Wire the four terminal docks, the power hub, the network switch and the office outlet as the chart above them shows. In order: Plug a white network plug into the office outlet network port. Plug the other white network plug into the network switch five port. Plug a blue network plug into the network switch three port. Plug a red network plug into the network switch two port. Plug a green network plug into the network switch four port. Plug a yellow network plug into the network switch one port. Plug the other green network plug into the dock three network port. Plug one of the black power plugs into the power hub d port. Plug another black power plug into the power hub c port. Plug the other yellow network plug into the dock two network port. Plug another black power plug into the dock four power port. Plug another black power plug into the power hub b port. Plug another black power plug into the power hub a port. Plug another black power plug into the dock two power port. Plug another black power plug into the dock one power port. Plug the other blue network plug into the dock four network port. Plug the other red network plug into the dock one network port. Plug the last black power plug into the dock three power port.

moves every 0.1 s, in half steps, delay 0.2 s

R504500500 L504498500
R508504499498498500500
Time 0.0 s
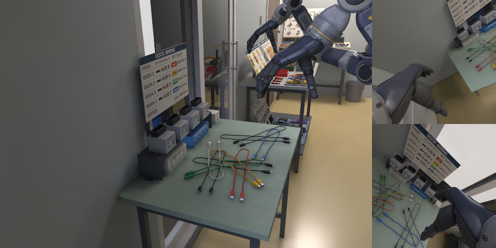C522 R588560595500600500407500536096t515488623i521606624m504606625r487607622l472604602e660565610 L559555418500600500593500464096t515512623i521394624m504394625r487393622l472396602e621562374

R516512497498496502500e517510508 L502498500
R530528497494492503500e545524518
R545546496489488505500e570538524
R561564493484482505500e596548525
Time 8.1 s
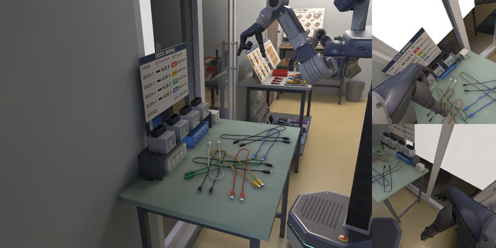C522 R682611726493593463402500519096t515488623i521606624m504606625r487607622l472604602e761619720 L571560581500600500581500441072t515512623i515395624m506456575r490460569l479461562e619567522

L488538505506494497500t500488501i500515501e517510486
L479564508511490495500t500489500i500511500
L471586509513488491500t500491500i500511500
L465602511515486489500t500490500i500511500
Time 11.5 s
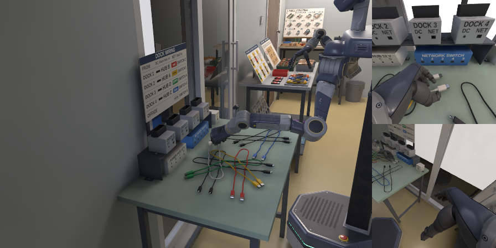C522 R682611726493593463402500519096t515488623i521606624m504606625r487607622l472604602e761619720 L537672600508583555599500487015t515474624i515433625m506456575r490460566l479461560e633637541

L503514510t500496500i500505500
Lt500497500i501505500
Lt500497500i501505500
Lt500496500i501506500
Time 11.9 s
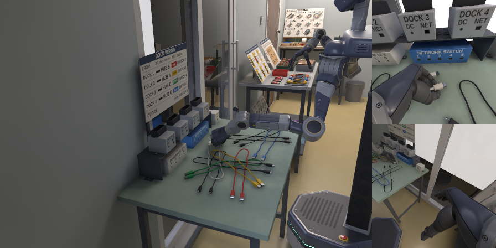C522 R682611726493593463402499519096t515488623i521606624m504606625r487607622l472604602e761619720 L538675603506586551599500488006t515469624i515439626m506456575r490460566l479461560e632638543

Lt500495499i501506498m500500499r500500499l500500499
Lt501484495i503516494m500500497r500500497l500500498
Lt502474489i504524488l501500497
Lt502472488i504525487m500500497r500500497
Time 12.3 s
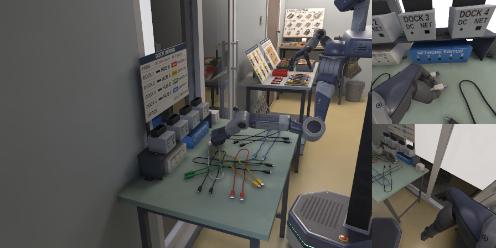C522 R682611726493593463402500519096t515488623i521606624m504606625r487607622l472604602e761619720 L538675602507586551599500488004t516468625i516442626m506456574r490460566l479461560e632638543

Lt502472488i504527487m500500497r500500497l501499497
Lm500500497r500500497
Lm500500497r500500497l500500498
Lm500500497r500500497l500500498
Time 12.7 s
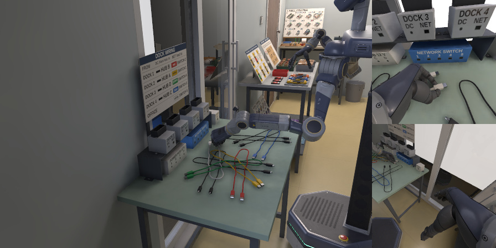C522 R682611726493593463402500519096t515488623i521606624m504606625r487607622l472604602e761619720 L538676603507586551599500487002t516466624i516443625m506456570r490460562l479461556e632638543

L502502500
L502490500m500500497r500499497l500499498e499494492
L502474502500498500500
L507450513500490502500t503476490i505524489m500500497l500499498
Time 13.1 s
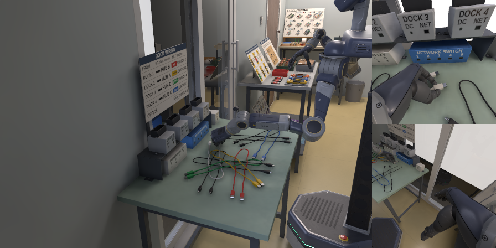C522 R682611726493593463402500519096t515488623i521606624m504606625r487607622l472604602e761619720 L538675603507586551599500487002t515466624i516443625m506456567r491460559l479460554e632638543

L515432530500484500500t502484495i503516494m500500497r499499499
L524424550502474498500t502486496i503514495m500499498r499499499l500499499
L530424569502462500500t502483494i503517493r499499499
L534438585502452500500t503480493i503520492r500498499
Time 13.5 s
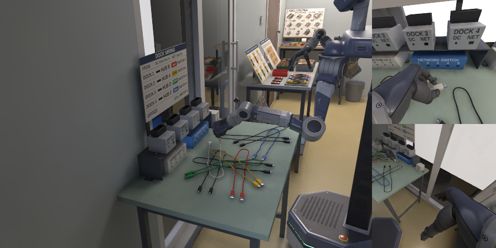C522 R682611726493593463402500519096t515488623i521606624m504606625r487607622l472604602e761619720 L539664607502586551600500497003t515466624i516442626m506456563r490458557l478459551e632637542

L538454594504448500500t503477491i503522490e468516563
L541472598504446500500t503475490i504525489r500499500e457510576
L541488600502444500500t504473488i504527486e449504592
L541502600502442502500e446494606
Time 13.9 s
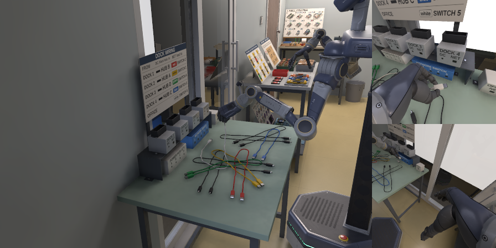C522 R682611726493593463402500519096t515488623i521606624m504606625r487607622l472604602e761619720 L546652626483585550595500532003t515466624i519442626m506455563r490457556l478459551e628640551

L541512600502444502500t507473489e447486616
L539528600504446502500i505527487e459482625
L537542596502448502500e476478628
L531556583502454502500e493478620
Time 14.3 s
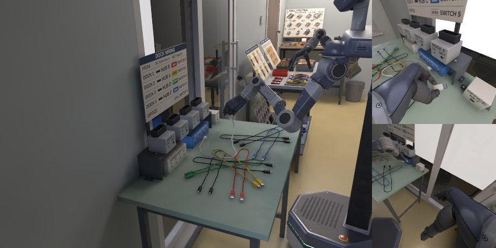C522 R682611726493593463402500519096t515488623i521606624m504606625r487607622l472604602e761619720 L554653648462583540573500569003t515466624i516443625m506455563r490457556l478459551e617640573

L520562572502462502500
L503554556502474502500
L488542541502484500500
L480528526502492500500
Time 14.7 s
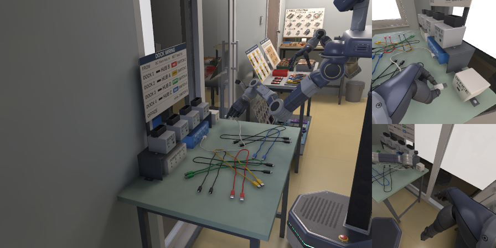C522 R682611726493593463402500519096t515488623i521606624m504606625r487607622l472604602e761619720 L559665666449582526547500588003t516466624i516443625m506455563r490457556l478459551e615635599

L479514514
L486506505
Lt503476490i504523489
Lt502484494i502516494r500500499
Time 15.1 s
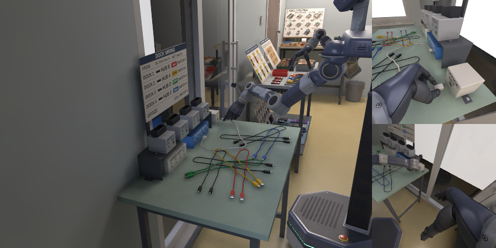C522 R682611726493593463402500519096t515488623i521606624m504606625r487607622l472604602e761619720 L555671671448582524542500591003t516466624i516443625m506455563r490457556l478459551e616631610

Lt502487496i501512496
hold
hold
hold
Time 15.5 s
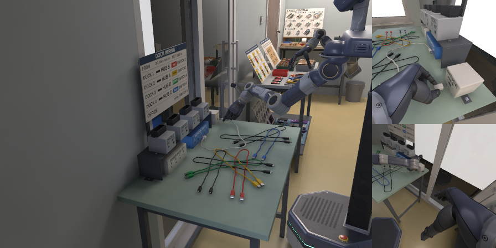C522 R682611726493593463402500519096t515488623i521606624m504606625r487607622l472604602e761619720 L554671671448582524542500591003t516466624i516442626m506455563r490457556l478459551e615631610

hold
L500500496
hold
hold
L500498498
